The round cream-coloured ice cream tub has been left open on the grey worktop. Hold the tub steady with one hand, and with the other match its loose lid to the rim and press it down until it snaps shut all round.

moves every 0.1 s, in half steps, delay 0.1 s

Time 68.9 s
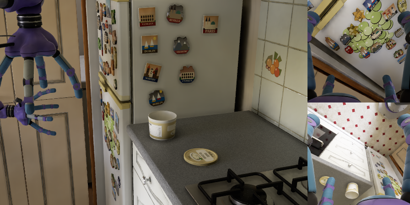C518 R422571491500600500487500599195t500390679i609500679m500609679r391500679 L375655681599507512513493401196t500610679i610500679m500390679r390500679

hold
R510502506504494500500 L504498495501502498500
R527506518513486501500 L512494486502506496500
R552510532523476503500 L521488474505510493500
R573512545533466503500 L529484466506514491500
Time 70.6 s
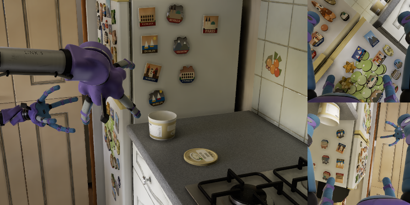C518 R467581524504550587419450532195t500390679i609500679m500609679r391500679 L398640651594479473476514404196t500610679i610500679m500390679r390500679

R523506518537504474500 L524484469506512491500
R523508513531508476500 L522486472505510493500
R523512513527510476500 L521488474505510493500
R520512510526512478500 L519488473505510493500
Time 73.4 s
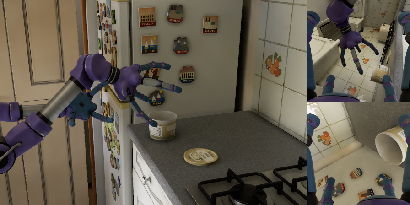C518 R506597571581549532447541574195t500390679i610500679m500609679r391500679 L438612595545462419445560442196t500610679i610500679m500390679r390500679

R519502542461480538500 L537474461505508498500
R513504538463478537500 L537474461505506498500
R508506529467474534500 L538474459505506498500
R502510522473476530500 L530478463504504500500
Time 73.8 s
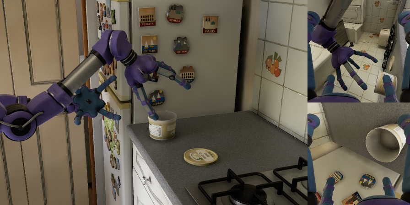C518 R509598580560576525425542552195t500390679i610500679m500609679r391500679 L446607587539464415444563447196t500610679i610500679m500390679r390500679

R498512514482482523500 L525482471504502500500
R496510509490488513500 L515492484
R499504502495494507500 L507494494
R500502500499498502500 L501500498
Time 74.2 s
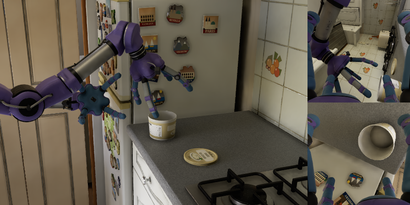C518 R508601583545586522414536537195t500390679i610500679m500609679r391500679 L450604581538466414443565449196t500610679i610500679m500390679r390500679

L500500500
hold
R506502502t500505500i495500500m500495500r505500500
R514512503
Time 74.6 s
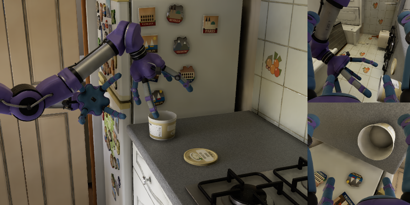C518 R508601583545587522414535537195t500391679i609500679m500609679r391500679 L450604581538466414443565449196t500610679i610500679m500390679r390500679

R523524507t500504500i496500500m500496500r504500500
R530536510t500503500i497500500m500497500r503500500
R532544511t500503500
R528550511t500506502i489500503m500489503r511500503 L500500500500502500500
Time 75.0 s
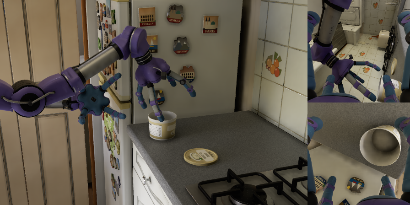C518 R514607584544587522414535537186t500397679i603500679m500603679r397500679 L450604581538466414443565449196t500610679i610500679m500390679r390500679

R520552508t500501500i499500500m500499500r501500500
R516546509t500506501i489500502m500489502r511500502
R512534507t500497499i504500499m500504499r496500499
R509520506t500497499i505500498m500505498r495500498
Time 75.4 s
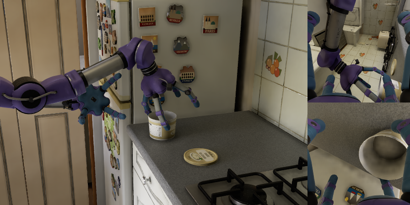C518 R518617586545587522414535537173t500402680i595500681m500595681r405500681 L450604581537466414443565450196t500610679i610500679m500390679r390500679

R506510502
hold
R500502500
hold
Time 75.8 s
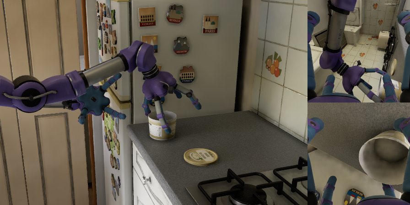C518 R519619587545587522414535537184t500398679i602500679m500602679r398500679 L450604581537466414443565450196t500610679i610500679m500390679r390500679

hold
Rt500514500i488500500m500488500r512500500
hold
Ri488500500m500488500r512500500
Rt500504500i488500500m500488500r512500500
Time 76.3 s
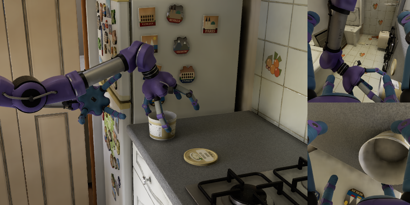C518 R519619587545587522414535537164t500409679i593500679m500593679r407500679 L450604581537466414443565450196t500610679i610500679m500390679r390500679

Rt500502500i487500500m500487500r513500500
Rt500504500i500500501m500488500r512500500
Rt500507500i503500500m500500501r505500500
Rt500509500i503501500m501501500r505500500
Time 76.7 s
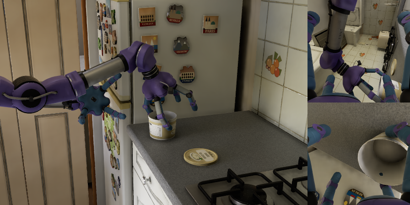C518 R519619587545587522414535537148t500414679i584499679m499582679r421500679 L450604581537466414443565450196t500610679i610500679m500390679r390500679

Rt500509500m501502500r504500500
Rt500497500i498501500m501499500r502500500
Rt500498500i493500500m500493500r505500500
Rt500501500i488500501m500488500r509500500
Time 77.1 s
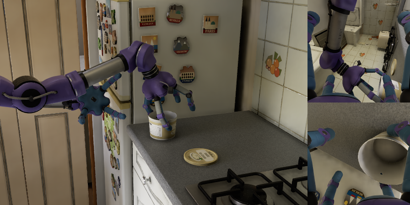C518 R519619587545587522414535537142t500420679i587500679m500582679r426500679 L450604581537466414443565450196t500610679i610500679m500390679r390500679

Rt500505500i488500501r509500500
Rt500507500i487501501m501487500r510500500
Ri488502500
hold
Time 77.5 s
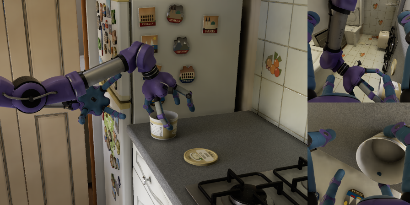C518 R519619587545587522414535537131t500426679i581497680m497577679r437500679 L450604581537466414443565450196t500610679i610500679m500390679r390500679

hold
Ri492504499m504496499r488500500
R498494499i491504499m505496499r488500500
R498490499i489505499m505495499
R491484501i489505499m506492500
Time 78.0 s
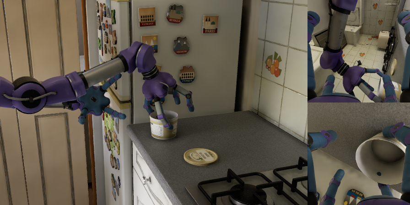C518 R519619587545586522414536537131t500428679i579497679m497578679r431500679 L450604581537466414443565450196t500610679i610500679m500390679r390500679

R477476504i488505499m506490500
R458478509i487506499m506488500
R439490512i486506499m506487499
R439504512i486507499m507485499
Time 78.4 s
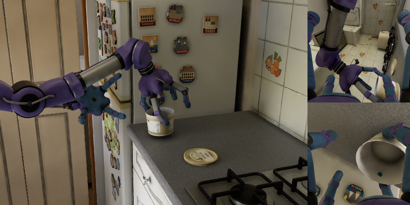C518 R514615588546586522414536537132t500428679i578498679m498580679r428500679 L450604581537466414443565450196t500610679i610500679m500390679r390500679

R451516508i485507499m507484499
R470520505i484508499m508483499
R484516502i483508499m508482499
R493508501i482508499m508482499
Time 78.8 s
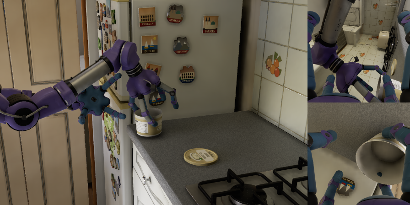C518 R504618590546586522414536537131t500428679i577498678m498579679r427500679 L450604581537466414443565450196t500610679i610500679m500390679r390500679

Ri481509499m509481499
Ri481510499m510481498
Ri480510499m510480498
Ri479511498m511480498
R500498500t500486500i493512500m512493500r487500500
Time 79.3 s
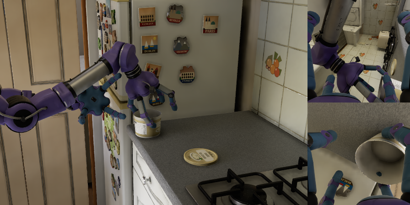C518 R503619590545586522414536537129t500428679i577497679m497576679r427500679 L450604581537466414443565450196t500610679i610500679m500390679r390500679

Rt500477500i506512502m512506502r477500500
Ri509512502m512510502
Ri508510501m511511501
Ri507506500m507509500
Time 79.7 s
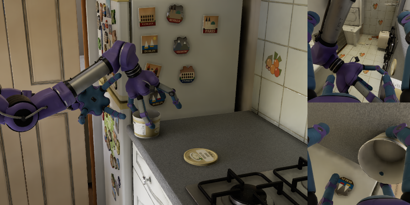C518 R503618590545586522414536537157t500407679i585503680m503584680r408500679 L450604581537466414443565450196t500610679i610500679m500390679r390500679

Ri506505499m505507499
Ri505504498m504506498
Ri504502498m501504498
Ri503495499m492502499
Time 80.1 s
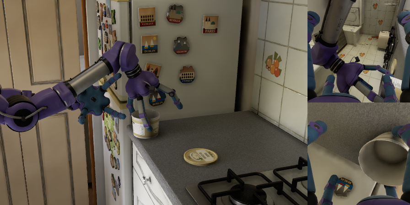C518 R503619590545587522414535537171t500405679i594510679m511595679r405500679 L450604581537466414443565450196t500610679i610500679m500390679r390500679

Ri501491500m490500500
R498498499i500491500m492500500
R496494498m496500500
R493488497
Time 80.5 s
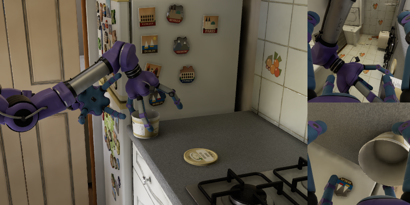C518 R503619590545587522414535537172t500405679i596502679m502596679r405500679 L450604581537466414443565450196t500610679i610500679m500390679r390500679

R488482493
R479470489
R470454484
R463442474498498499500
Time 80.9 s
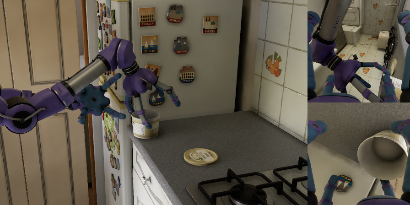C518 R500615588545586522414536537172t500405679i595500679m500596679r405500679 L450604581537466414443565450196t500610679i610500679m500390679r390500679

R463434457493492495500
R487446436491484490500
R526478420488478487500
R556508410485476483500
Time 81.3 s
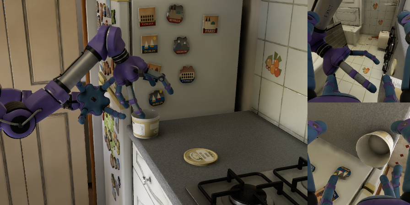C518 R494602580548585522414541531172t500405679i595500679m500596679r405500679 L450604581537466414443565450196t500610679i610500679m500390679r390500679

R568520413482474480500
R569524416483472478500
R569526416483470478500
R569526416483470478500
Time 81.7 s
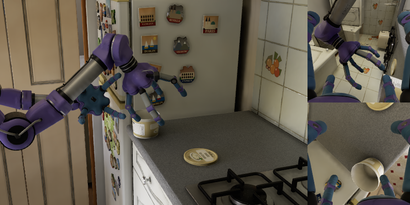C518 R507605562555581522417555508172t500405679i595500679m500596679r405500679 L450604581537466414443565450196t500610679i610500679m500390679r390500679

R569524416483472478500
R571526416485474479500
R571528416489476480500
R563522424492482484500
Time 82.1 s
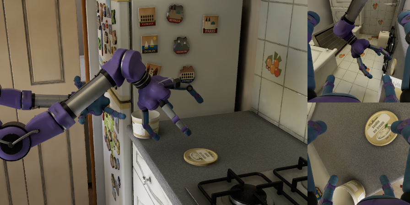C518 R522610544561575525427566484172t500405679i595500679m500596679r405500679 L450604581537466414443565450196t500610679i610500679m500390679r390500679

R548516440494488489500
R530510463497494492500
hold
R503502497
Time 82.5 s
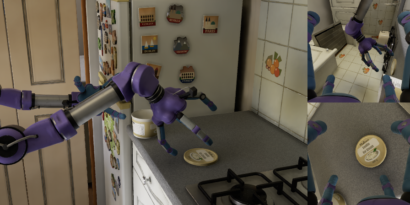C518 R533614531565571528435571473172t500405679i595500679m500596679r405500679 L450604581537466414443565450196t500610679i610500679m500390679r390500679

R499500502500500500500
hold
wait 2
Rt500501500i492500501m500492501r509500501
Ri488500502m500488502r512500502
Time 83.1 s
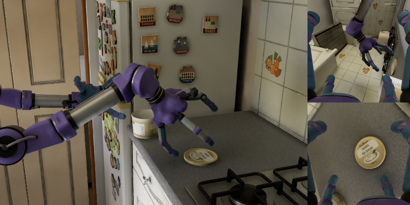C518 R533614531565571528435571473171t500405679i595500679m500596679r405500679 L450604581537466414443565450196t500610679i610500679m500390679r390500679

Ri488500502m500489502r512500502
Ri491500501m500490502r509500501
Ri494500500m500488501r506500500
Ri496500499m500488501r504500499
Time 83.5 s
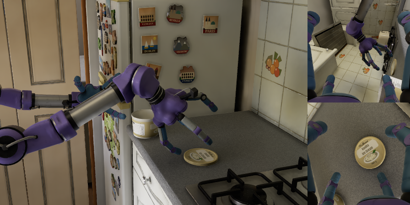C518 R533614531565571528435571473159t500406679i583500681m500584681r418500681 L450604581537466414443565450196t500610679i610500679m500390679r390500679

Ri497500499m500488500r503500499
Rt500499500i497500499m500488500r503500499
Rt500498500i496500499m500488499r503500499
Rt500498500m500488499
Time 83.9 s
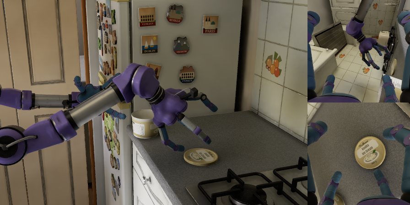C518 R533614531565571528435571473144t500405679i578500680m500569682r423500680 L450604581537466414443565450196t500610679i610500679m500390679r390500679

Rt500498500m500488498
Rm500488498
Rt500499500m500488498 Lt500505498i511500495m500489495r502500499
Rm500488497 Li515500493m500485493r517500505
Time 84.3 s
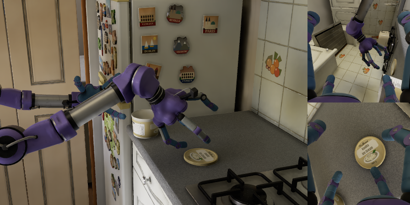C518 R533614531565571528435571473132t500403679i575500679m500554680r425500679 L450604581537466414443565450196t500610679i610500679m500390679r390500679

Rm500488497 Li515500492m500486492r520500505
Rm500489497 Li513500492m500488492r520500504
Rm500489496 Li512500492m500489492r520500503
Rm500489496 Li512500492m500490494r520500502
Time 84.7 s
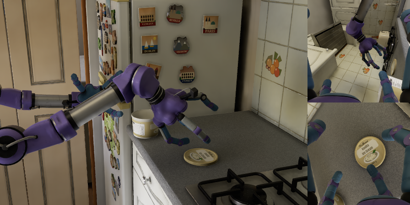C518 R533614531565571528435571473118t500402679i575500679m500540677r425500679 L450604581537466414443565450196t500615677i626500670m500375671r409500683

Rm500489495 Li509500493m500494496r520500501
Rm500489495 Lr520500500
Rm500490495 Lr520500499
Rm500490494 Lr519500498
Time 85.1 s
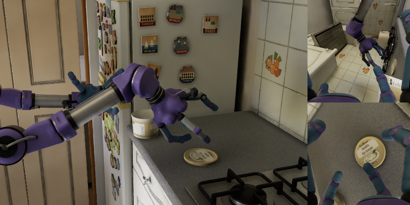C518 R533614531565571528435571473105t500402679i575500679m500526671r425500679 L450604581537466414443565450196t500615677i638500662m500365664r434500685

Rm500490494 Lr516500497
Rm500490494 Lr511500497
Rm500491493 Lr508500497
Rm500491493 L503500499499500502500
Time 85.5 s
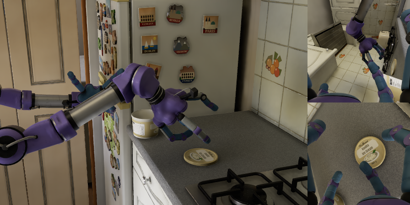C518 R533614531565571528435571473092t500402679i575500679m500514664r425500679 L450604581537466414443565450196t500615677i639500661m500365664r454500682

Rm500491493 L513502499497500512500r504500498
Rm500492493 L525506497495500524500
Rm500492492 L537510494493500534500
Rm500492492 L546514493490498541500
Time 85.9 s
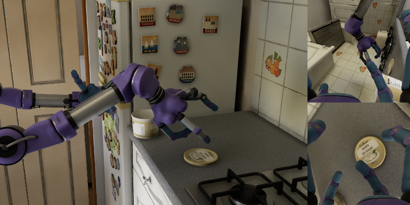C518 R533614531565571528435571473082t500402679i575500679m500503655r425500679 L453604581540467414437559448196t500615677i639500661m500365664r460500680

Rm500493492 L552516493489496547500
Rm500493492 L554520494487496553500
Rm500493492 L557524497486494555500
Rm500494491 L557528497486490555500
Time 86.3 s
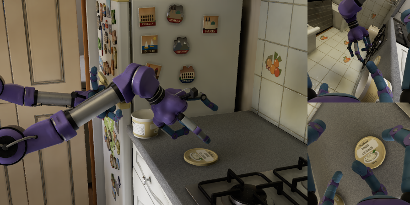C518 R533614531565571528435571473073t500402679i575500679m500494645r425500679 L464608579550475417423530444196t500615677i639500661m500365664r460500679

Rm500494491 L555528498487488553500
Rm500494491 L550528499489488549500
Rm500495491 L546526504488488545500
Rm500495491 L539528505491486539500
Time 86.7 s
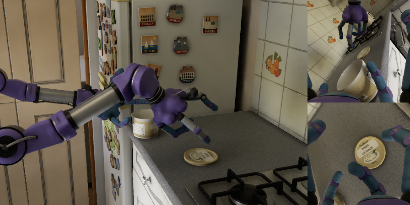C518 R533614531565571528435571473065t500402679i575500679m500487635r425500679 L475614579563489423422494438196t500615677i639500661m500365664r460500679

Rm500496491 L531524504492488531500
Rm500496492 L524518503494490526500
Rm500496493 L516510504497494514500r499498499
Rm500496494 Lr498495499
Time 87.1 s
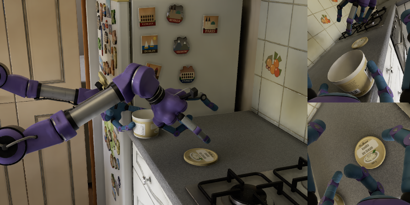C518 R533614531565571528435571473060t500402679i575500679m500481624r425500679 L482619580570500428431471433196t500615677i639500661m500365664r461502679

Rm500496494 Lr498494500
Rm500496494 Lr498493500
Rm500496495 Lr498495501
Lr498498502
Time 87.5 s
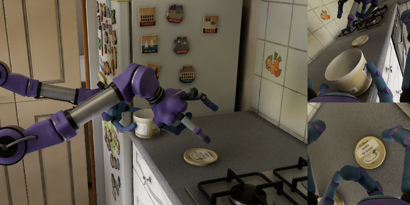C518 R533614531565571528435571473055t500402679i575500679m500476617r425500679 L483620580571501429433469433196t500615677i639500661m500365664r460498678

Rm500499498 Lr500502502
Lr502506501
Lm500509506r502505500
Lm500511507r501502499
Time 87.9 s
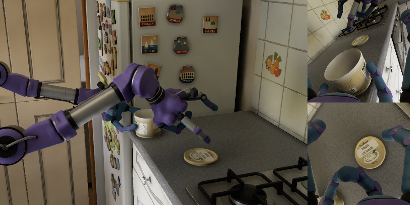C518 R533614531565571528435571473052t500402679i575500679m500474613r425500679 L483620580571501429433469433196t500615677i639500661m500365664r459499680

Lm500511507r500499499
Lm500512506r500499499
Lm500512506
Lm500512506
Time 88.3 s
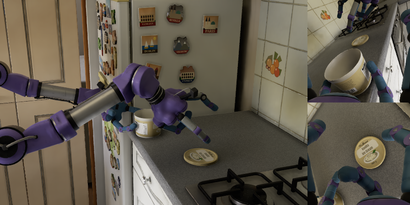C518 R533614531565571528435571473053t500402679i575500679m500474613r425500679 L483620580571501429433469433196t500615677i639500661m500378672r460500679

Lm500511505
Lm500508503
Lm500508503
Lm500507502
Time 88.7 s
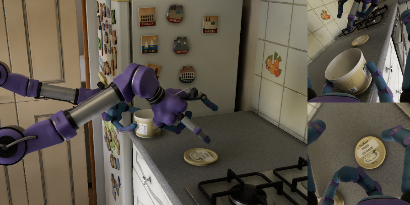C518 R533614531565571528435571473053t500402679i575500679m500474613r425500679 L483620580571501429433469433196t500615677i639500661m500389678r460500679

Lm500507502
Lt500501500m501506502r500499500
Lm501506502r500498500
R502506501t500498500 Lm502506501r500496500
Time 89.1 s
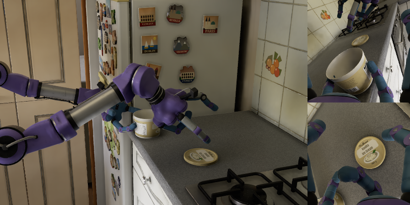C518 R533614531565571528435571473053t500402679i575500679m500474613r425500679 L483620580571501429433469433196t500615677i639500661m500392678r460501679

R507520503 Lm502505501
R512540507t500499500 Lr501495500
R517560511 Lm502506502r501495500
R519572512
